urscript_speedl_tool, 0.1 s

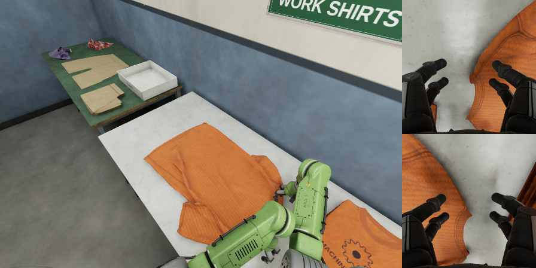R 373 781 338, 0 100 0, 67 0 -75, 75, tips 19 -46 146, 18 46 146, -18 46 146, -18 -46 146. L 206 781 190, 0 100 0, -66 0 75, 76, tips 18 46 147, 18 -46 147, -18 -46 146, -18 46 146. Base. Head 0 46. Camera 831, 0 72 70, 100 0 0

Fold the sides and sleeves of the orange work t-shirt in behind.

speedl(in_tool([0.017, -0.003, -0.102, 0.00, 0.00, 0.00]), a=5) # right
rq_move(102) # right
set_thumb([0.000, 0.000, 0.000]) # right
set_index([0.000, 0.000, 0.000]) # right
set_middle([0.000, 0.000, 0.000]) # right
set_ring([0.000, 0.000, 0.000]) # right
speedl(in_tool([0.014, 0.012, -0.104, 0.00, 0.00, 0.00]), a=5) # left
rq_move(102) # left
set_thumb([0.000, 0.000, 0.000]) # left
set_index([0.000, 0.000, 0.000]) # left
set_middle([0.000, 0.000, 0.000]) # left
set_ring([0.000, 0.000, 0.000]) # left
set_base([0.000, 0.000, 0.00])
set_head([0.00, 0.00])
